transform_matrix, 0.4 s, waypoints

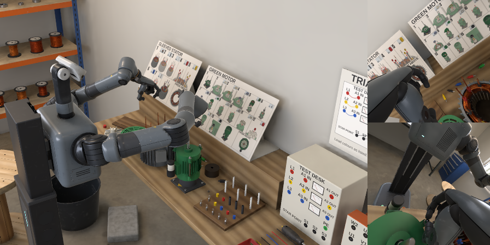R 513 -48 187, 0 1 -100, -87 50 1, 0, tips 17 34 108, 25 54 109, 6 44 74, -13 40 67. L 546 260 289, -1 0 -100, -99 -11 1, 28, tips 17 -16 108, 27 -78 109, 6 -44 75, -13 -40 66. Base. Camera -402 -1595 1292, 46 74 -48, 85 -53 0
right matrix: -0.501 -0.866 -0.003 0.513 -0.866 0.501 0.009 -0.048 -0.006 0.007 -1.000 0.187; gripper: 0.000; thumb: 0.017 0.034 0.108; index: 0.025 0.054 0.109; middle: 0.006 0.044 0.074; ring: -0.013 0.040 0.067
left matrix: 0.106 -0.994 -0.005 0.546 -0.994 -0.106 0.000 0.260 0.000 0.005 -1.000 0.289; gripper: 0.028; thumb: 0.017 -0.016 0.108; index: 0.027 -0.078 0.109; middle: 0.006 -0.044 0.075; ring: -0.013 -0.040 0.066
base: 0.000 0.000 0.000

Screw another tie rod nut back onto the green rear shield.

right matrix: -0.621 -0.784 0.000 0.514 -0.784 0.621 0.008 -0.048 -0.006 0.005 -1.000 0.185; thumb: 0.018 0.039 0.105; index: 0.025 0.051 0.106; middle: 0.006 0.044 0.071; ring: -0.013 0.040 0.064
left gripper: 0.029; middle: 0.006 -0.044 0.074; ring: -0.013 -0.041 0.066
